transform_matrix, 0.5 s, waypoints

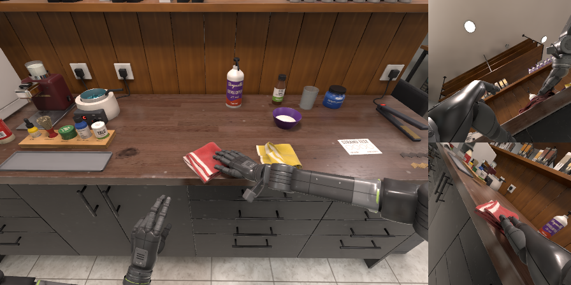R 560 -64 876, 27 24 -93, 71 61 36, 30, tips 56 104 74, 27 143 96, 4 153 102, -18 145 97, -40 123 85. L 398 134 913, 96 -25 -12, -11 3 -99, 96, tips 15 12 123, 24 -106 124, 7 -106 125, -10 -41 66, -21 -39 60. Base. Head 0 39. Camera 83 0 1443, 77 0 -64, 0 -100 0
right matrix: -0.651 0.709 0.272 0.560 0.759 0.607 0.235 -0.064 0.001 0.360 -0.933 0.876; gripper: 0.030; thumb: 0.056 0.104 0.074; index: 0.027 0.143 0.096; middle: 0.004 0.153 0.102; ring: -0.018 0.145 0.097; little: -0.040 0.123 0.085
left matrix: -0.255 -0.115 0.960 0.398 -0.967 0.031 -0.253 0.134 -0.001 -0.993 -0.119 0.913; gripper: 0.096; thumb: 0.015 0.012 0.123; index: 0.024 -0.106 0.124; middle: 0.007 -0.106 0.125; ring: -0.010 -0.041 0.066; little: -0.021 -0.039 0.060
base: 0.000 0.000 0.000
head: -0.001 0.682

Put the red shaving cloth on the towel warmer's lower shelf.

right matrix: -0.729 0.642 0.238 0.556 0.685 0.681 0.258 -0.059 0.004 0.351 -0.936 0.875; gripper: 0.029; thumb: 0.056 0.104 0.075; index: 0.027 0.143 0.098; middle: 0.006 0.152 0.104; ring: -0.018 0.144 0.097; little: -0.040 0.123 0.086
left matrix: -0.255 -0.115 0.960 0.397 -0.967 0.031 -0.253 0.135 -0.001 -0.993 -0.119 0.913; thumb: 0.015 0.013 0.123
base: 0.000 -0.001 0.000
head: 0.000 0.680
